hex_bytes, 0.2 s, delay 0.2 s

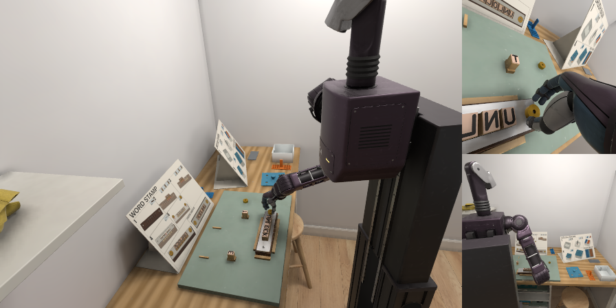R 91 761 931, 0 100 1, -51 -1 86, 26, tips 11 20 104, 20 58 105, 5 61 105, -9 35 47, -18 35 43. Base. Camera 835, -5 45 89, 99 11 0

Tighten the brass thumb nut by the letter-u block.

7FE7F68028088002C19FC80080080080080080080080080080180B8177F280A7F5800800800
